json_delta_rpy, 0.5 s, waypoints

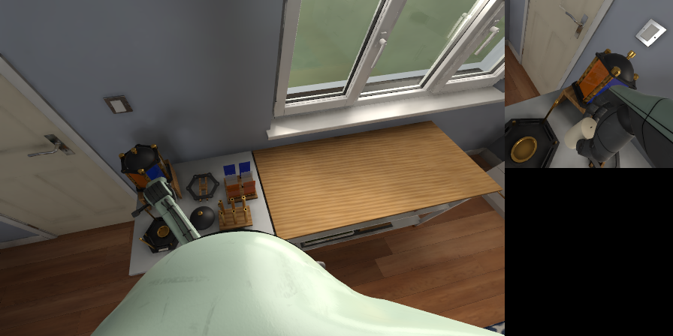R 576 307 951, 1 0 -100, 91 42 1, 39, tips 20 25 149, 31 83 150, 8 84 150, -14 51 67. Base. Camera 101 -13 1787, 56 -10 -82, -18 -98 0

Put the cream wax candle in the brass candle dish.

{"arm": {"position": {"x": -68.5, "y": 52.7, "z": -63.4}, "rotation": {"roll": -0.1, "pitch": 0.4, "yaw": -1.8}, "grip": 0.21, "thumb": {"thumb_x": -0.2, "thumb_y": 7.9, "thumb_z": -1.7}, "index": {"index_x": -1.1, "index_y": -3.4, "index_z": -0.2}, "middle": {"middle_x": -0.1, "middle_y": -3.5, "middle_z": -1.4}, "ring": {"ring_x": 0.0, "ring_y": 0.0, "ring_z": -0.1}}}
